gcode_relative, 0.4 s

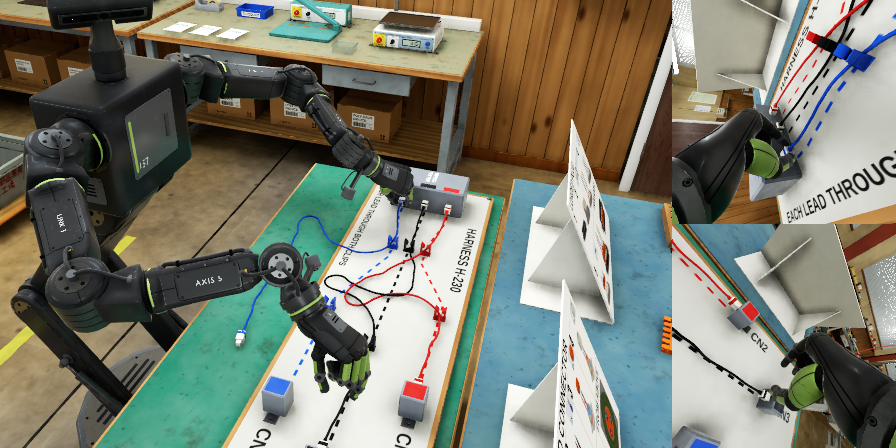R 637 -355 128, 5 -32 -95, 100 3 4, 19, tips 16 23 124, 15 71 125, 6 43 74, -10 41 66, -21 39 60. L 565 349 51, 5 52 -85, -100 1 -6, 2, tips 16 -36 124, 16 -60 125, 7 -45 63, -10 -43 56, -22 -42 51. Base. Camera 831 -978 884, -26 79 -56, 95 33 2

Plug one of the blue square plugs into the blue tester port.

T1 G91 G1 X0.1 Y-0.4 Z-0.2 A0.0 B0.0 C0.0 S19.4
T2 G91 G1 X-2.7 Y9.1 Z-0.9 A0.0 B0.0 C0.0 S0.5
T2 M100 (thumb) 1.8 -12.0 -7.6
T2 M100 (index) 3.6 12.9 -9.0
T2 M100 (ring) 0.2 0.4 -0.1
